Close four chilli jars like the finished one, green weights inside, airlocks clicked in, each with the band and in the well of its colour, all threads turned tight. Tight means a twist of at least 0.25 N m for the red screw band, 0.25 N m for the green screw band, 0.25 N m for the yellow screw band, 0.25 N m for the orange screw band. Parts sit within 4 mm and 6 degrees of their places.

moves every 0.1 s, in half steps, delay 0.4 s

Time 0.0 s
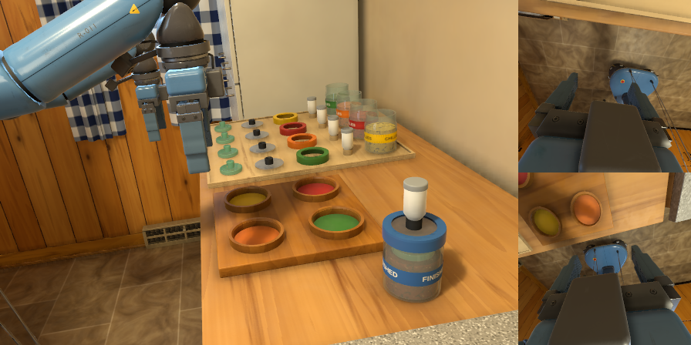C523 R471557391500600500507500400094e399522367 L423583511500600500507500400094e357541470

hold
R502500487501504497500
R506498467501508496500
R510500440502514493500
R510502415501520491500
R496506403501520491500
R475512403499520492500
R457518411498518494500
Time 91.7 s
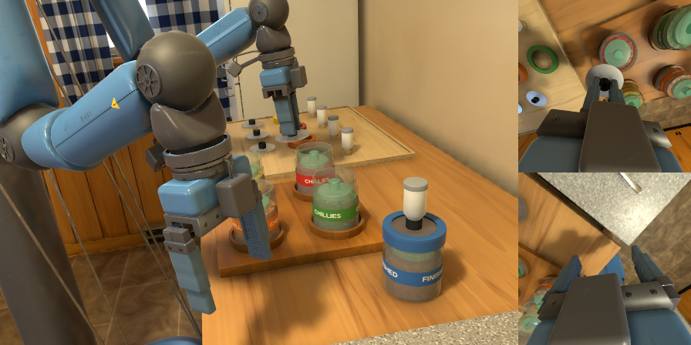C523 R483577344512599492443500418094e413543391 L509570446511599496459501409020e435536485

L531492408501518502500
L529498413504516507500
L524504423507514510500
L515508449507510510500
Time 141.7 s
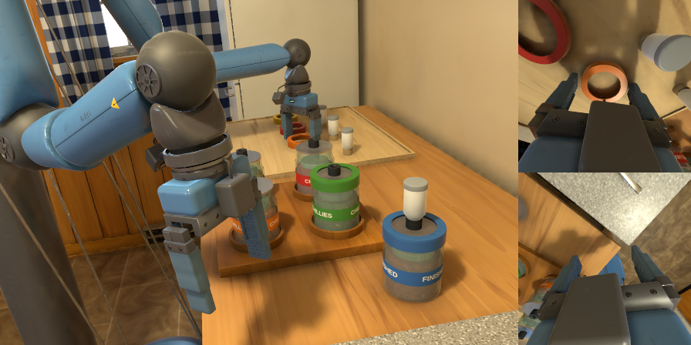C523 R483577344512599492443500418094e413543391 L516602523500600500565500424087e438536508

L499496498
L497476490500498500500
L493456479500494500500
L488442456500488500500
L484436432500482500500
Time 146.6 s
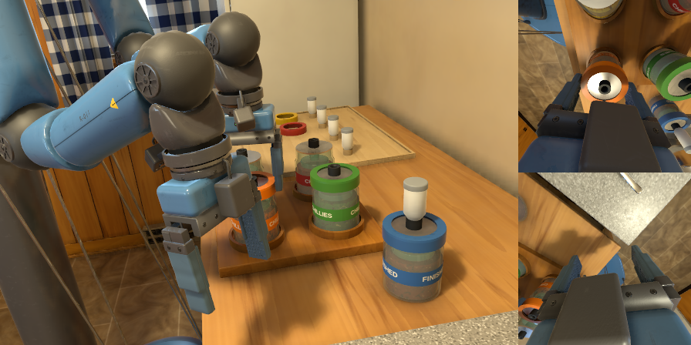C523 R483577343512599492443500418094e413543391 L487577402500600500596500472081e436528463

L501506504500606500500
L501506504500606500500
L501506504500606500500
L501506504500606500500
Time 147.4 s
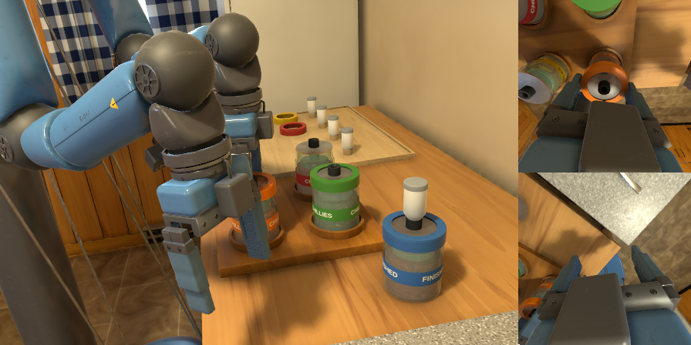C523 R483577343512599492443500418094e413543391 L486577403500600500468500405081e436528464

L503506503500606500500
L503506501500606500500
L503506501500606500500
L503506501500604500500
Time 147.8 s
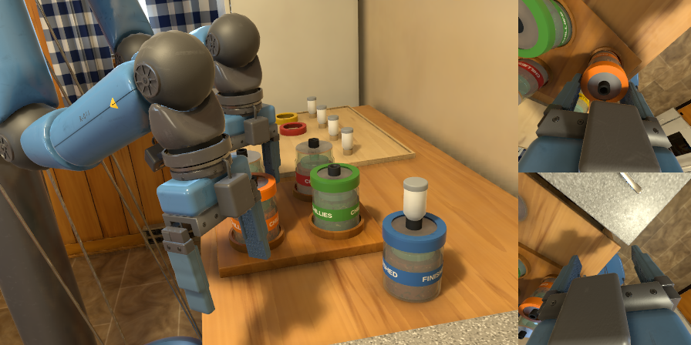C523 R483577343512599492443500418094e413543391 L487577403500600500409500458081e436528464

L503506501500604500500
L503506501500606500500
L503506501500606500500
L503506501500606500500
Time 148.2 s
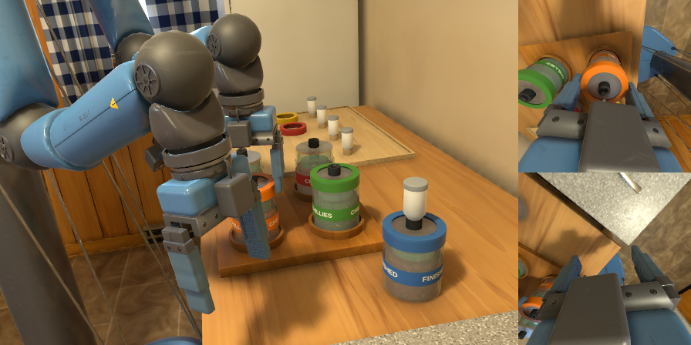C523 R483577344512599492443500418094e413543391 L487578403500600500407500536081e436528464

L502506499500606500500
L502506499500606500500
L500506500498606501500
L501506502498600501514
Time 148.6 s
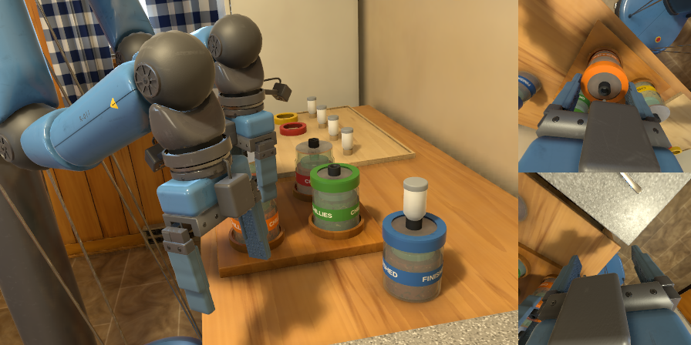C523 R483577343512599492443500418094e413543391 L487578403499600500461500592081e436528464

L501506502500562500500
hold
hold
hold
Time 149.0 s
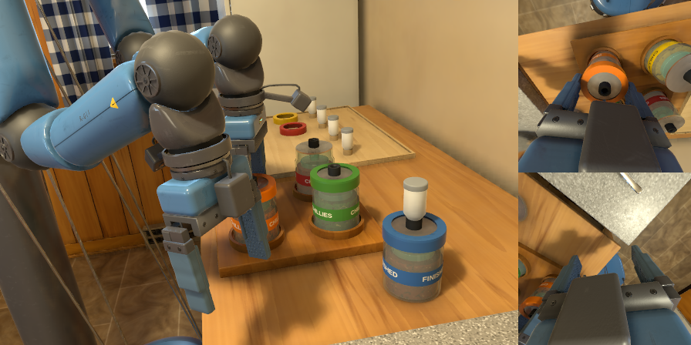C523 R483577344512599492443500418094e413543391 L487578403500600500539500592081e436528463

hold
L499498498498494501500
L497498499500460500500
L498500501500422500500
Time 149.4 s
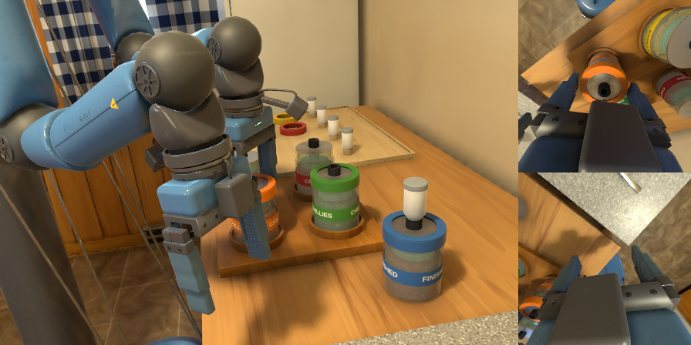C523 R483577343512599492443500418094e413543391 L487579403500600501555500584094e436528464

L498500501500406500500
L501500502500404500500
L500500500500404500500
L498500501500404500500
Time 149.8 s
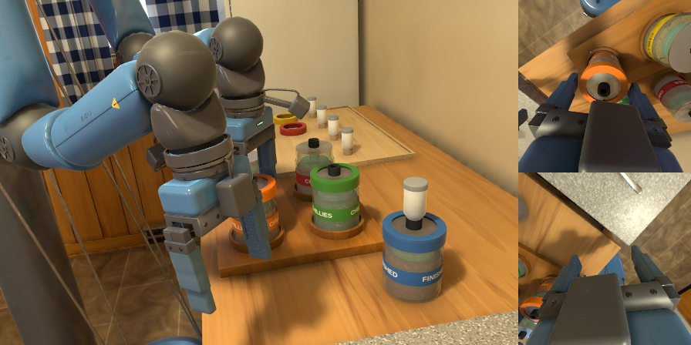C523 R483577343512599492443500418094e413543391 L487579403500600500535500594094e436528464

L498500501500404500500
L498500501502404499500
L500500500503404501500
L500500500500404500500
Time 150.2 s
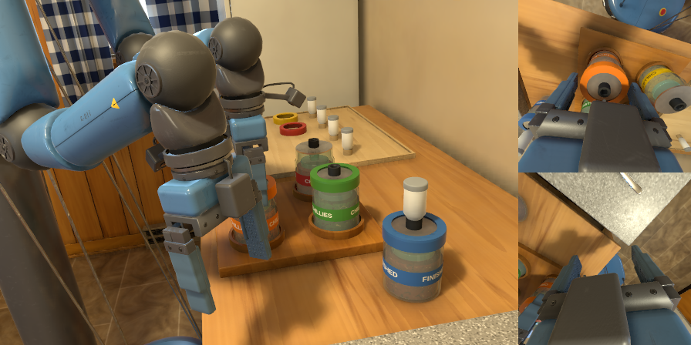C523 R483577343512599492443500418094e413543391 L487579403500600500463500593094e436528464

L501500502500404500500
L500502500500404500500
L500500500500402500500
L500500500500404500500
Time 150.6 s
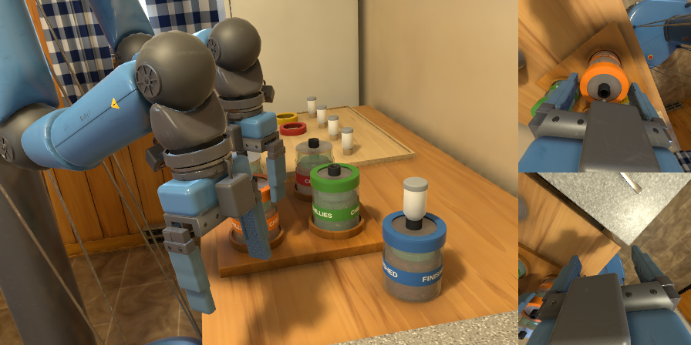C523 R483577343512599492443500418094e413543391 L487579403500600500410500543094e436528464

L500500500500404500500
L500500500500404500500
L498500501500404500500
L498500501500410500478
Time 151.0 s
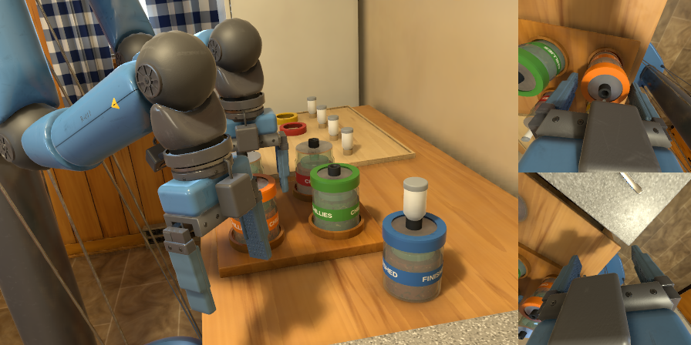C523 R483577344512599492443500418094e413543391 L487579403500600500405500470094e436528464

L500500500500444500500
hold
hold
hold
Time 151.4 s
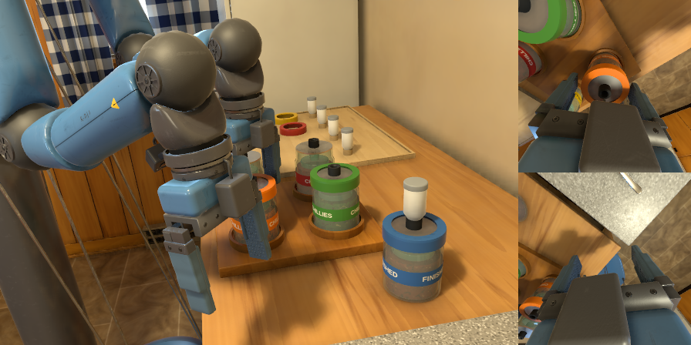C523 R483577343512599492443500418094e413543391 L487579403500600500449500414094e436528464

hold
hold
hold
L499502503500518500500
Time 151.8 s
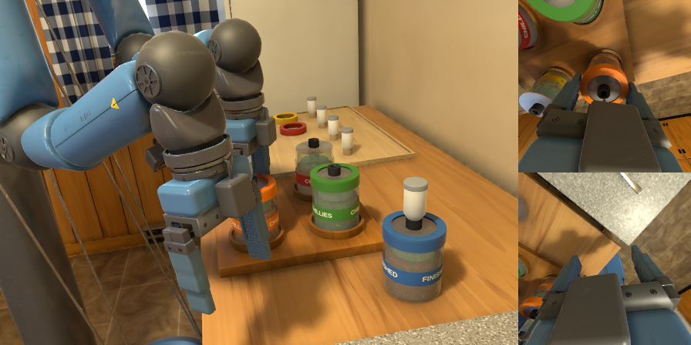C523 R483577343512599492443500418094e413543391 L487579403500600500464500407082e436528464

L499508503500552500500
L499514504500574500500
L499518504501580502500
L499520504501582502500
L500520506501582502500
L500520506501582502500
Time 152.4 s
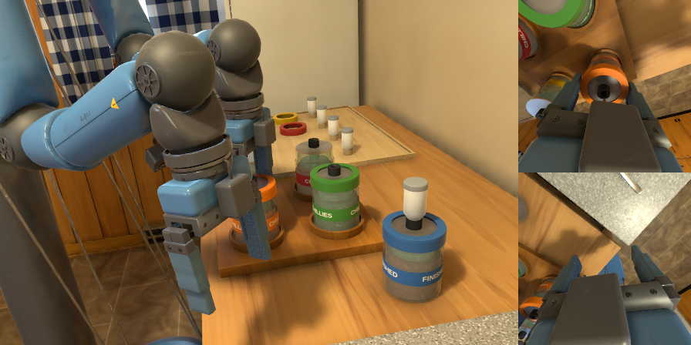C523 R483577343512599492443500418094e413543391 L487579403500600500441500419082e436528464

L500520506501582502500
L500520506501582502500
L500520506501582502500
L500520506501582502500
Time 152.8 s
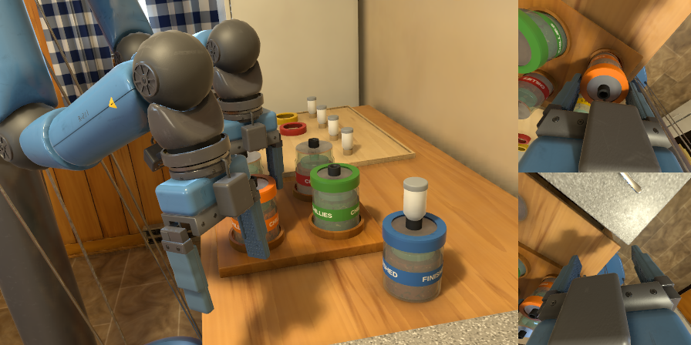C523 R483577344512599492443500418094e413543391 L487579403500600500405500469082e436528464

L500522506501582502500
L500522506501582502500
L502520506502582499500
L502520506502578499500
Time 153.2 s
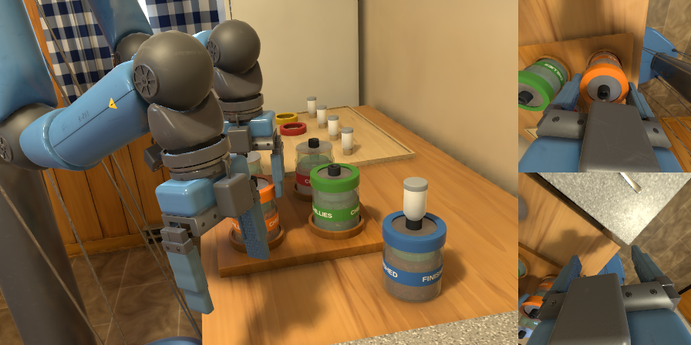C523 R483577344512599492443500418094e413543391 L487580403500600499405500531082e436528464

L502520506500564500500
L502520506500550500500
L502522506502544499500
L502520506502542499500
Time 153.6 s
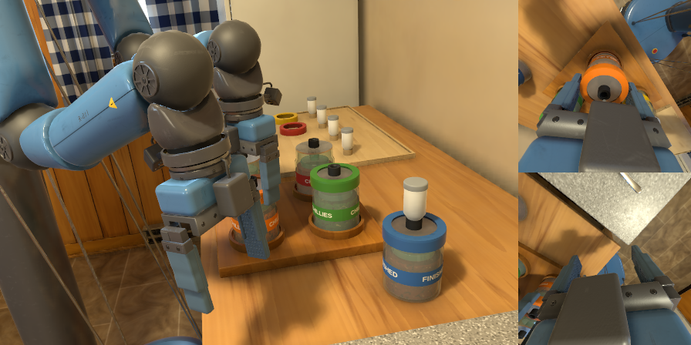C523 R483577344512599492443500418094e413543391 L487580403500600499440500580082e436528464

L502520506501544502500
L502518506501546502500
L502518506502546499500
L501518504502542499500
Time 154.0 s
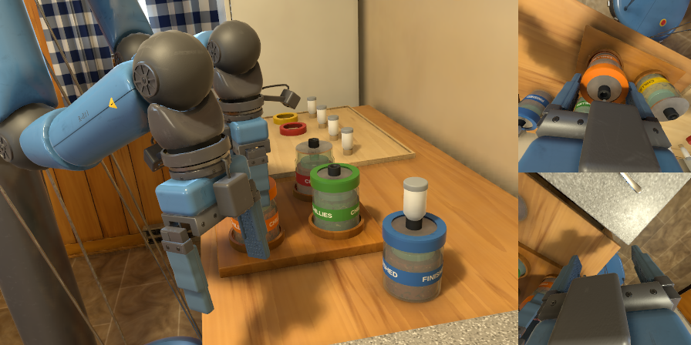C523 R483577344512599492443500418094e413543391 L487580403500600499474501596082e436528464

L499518504503524501500
L500518506503510501500
L500516506
hold
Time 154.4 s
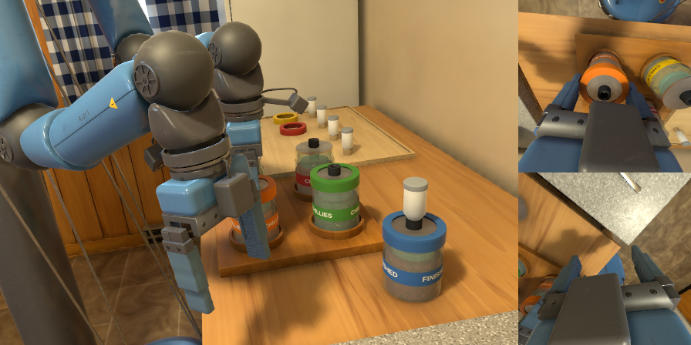C523 R483577343512599492443500418094e413543391 L487580403500600499506501600082e436528464

L499514504
L501506504
L501502504502502499513
L501500504
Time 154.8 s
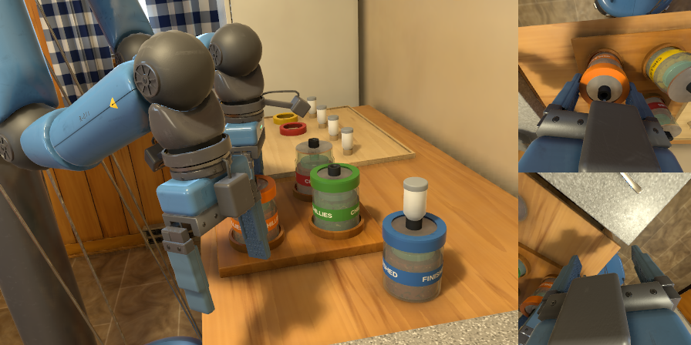C523 R483577343512599492443500418094e413543391 L487581403500600499512501599081e436528464

hold
hold
L500494500
L500474500
L501450504497496499500
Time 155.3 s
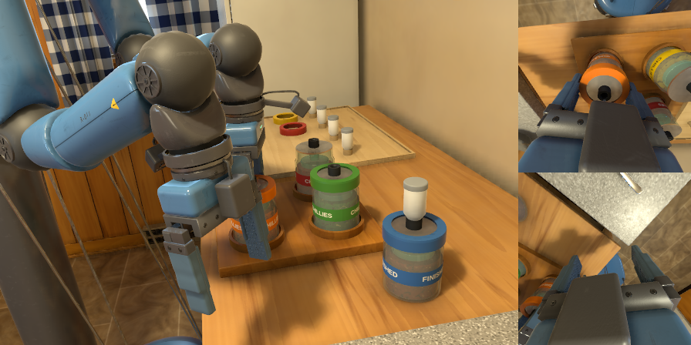C523 R483577343512599492443500418094e413543391 L487581403500600499513501599091e436529464

L506430519492482494500
L508426539489466491500
L513446565489448493500
L517474585491432497500
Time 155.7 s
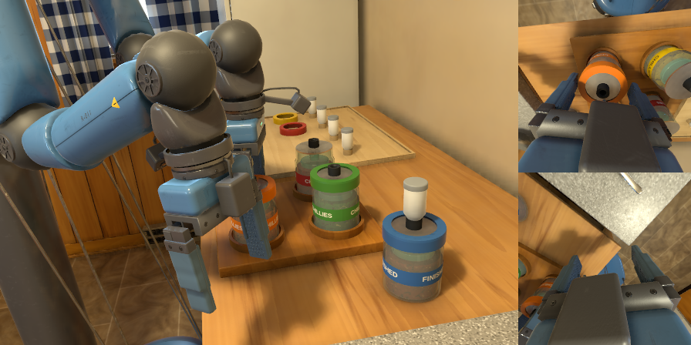C523 R483577344512599492443500418094e413543391 L487577403500600500513500599094e436528464

L517498591494426502500
L517514591497426505500
L517520591500428506500
L517520591499428504500
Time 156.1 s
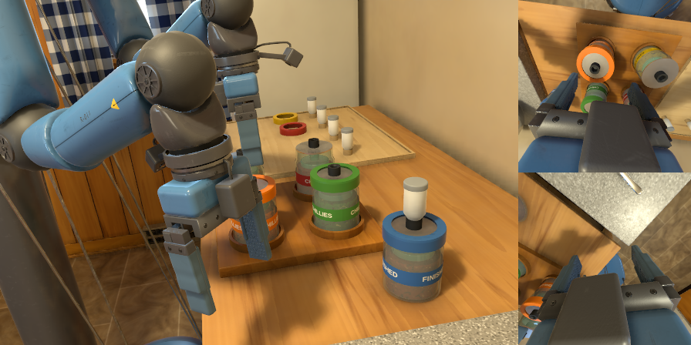C523 R483577343512599492443500418094e413543391 L490563414507599493481509598094e433533474

L516520589499426504500
L515520592497426505500
L515518592497428503500
L515518592499428504500
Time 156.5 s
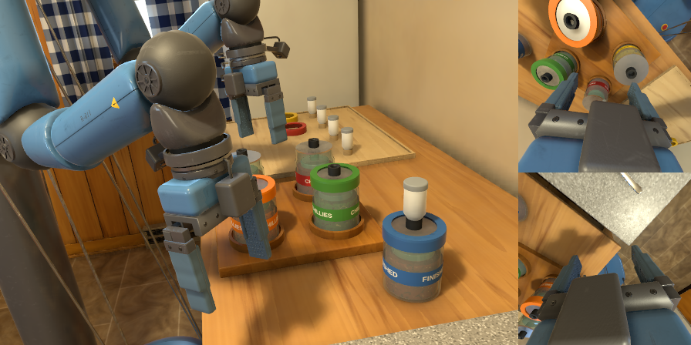C523 R483577344512599492443500418094e413543391 L494566435507600494431509572094e429537484

L514520590499428504500
L516520589499426503500
L516520589499426503500
L516518589499428503500
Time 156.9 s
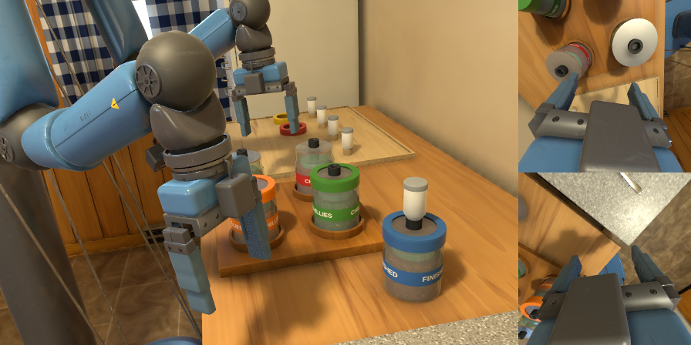C523 R483577344512599492443500418094e413543391 L498571458507600496402507516094e426540492

L514518590499428503500
L515518592499426504500
L515518592501428504500
L516520589501428502500
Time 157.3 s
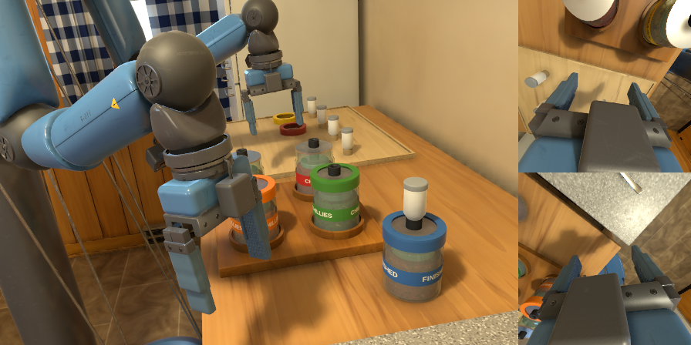C523 R483577343512599492443500418094e413543391 L501575475506600498406505467094e424541497

L516520589498426501500
L514518590499426503500
L514518590501428502500
L516518589501428502500
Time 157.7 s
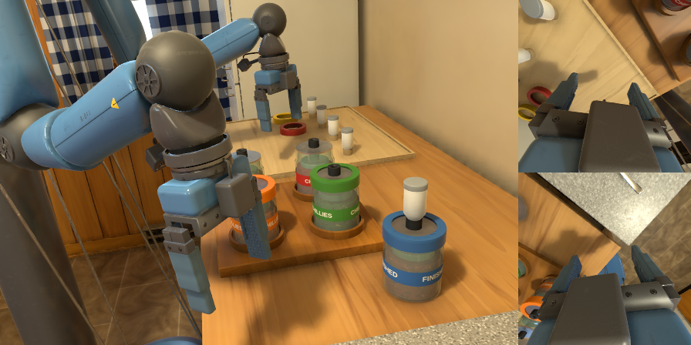C523 R483577344512599492443500418094e413543391 L504579496504600500438502421094e425540501

L516518589501428502500
L516516589501428502500
L514518590501426502500
L516518589500428500500
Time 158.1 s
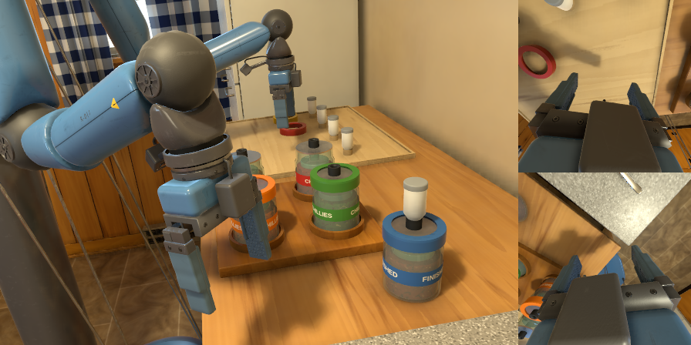C523 R483577343512599492443500418094e413543391 L508584519502600500498500400094e429539506

L515518586500430500500
L512520578501436502500
L510520558503452501500
L505516536502470499500
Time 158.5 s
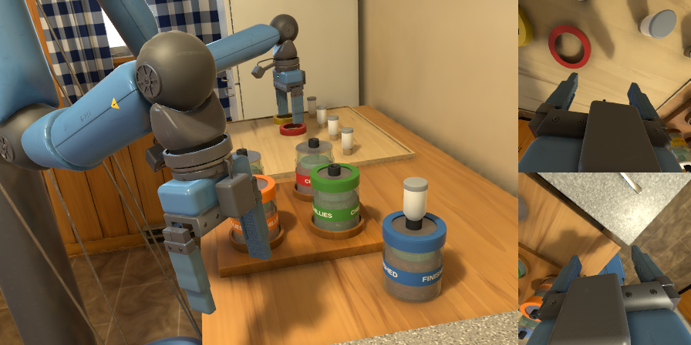C523 R483577343512599492443500418094e413543391 L511588536500600500546500411094e436536513

L501510516
L501502504500498500500
hold
hold
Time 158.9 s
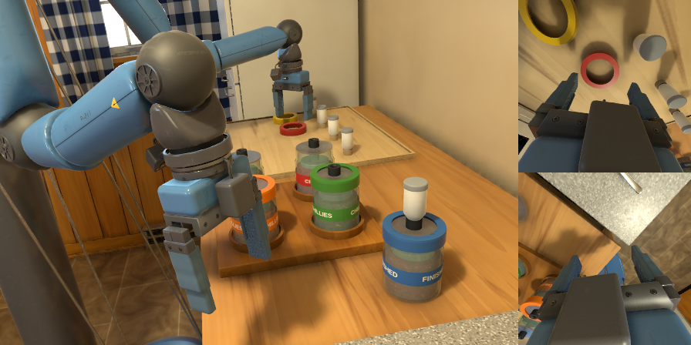C523 R483577344512599492443500418094e413543391 L514592551499600500579501439094e441533519

L495518497501500497500
L490536495501498497500
L491542497
L497536499499500498478
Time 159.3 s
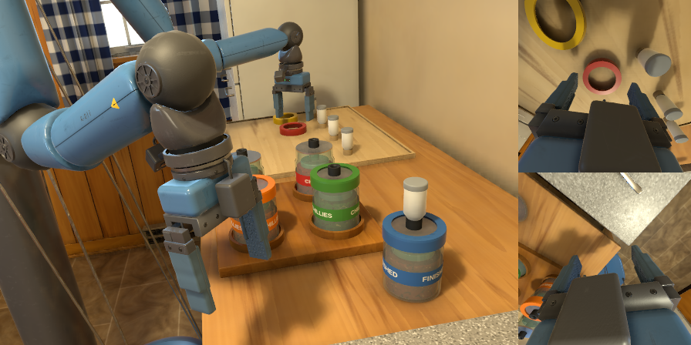C523 R483577343512599492443500418094e413543391 L514593553499600500581501441094e442533520

L500520500
L500506500
hold
hold
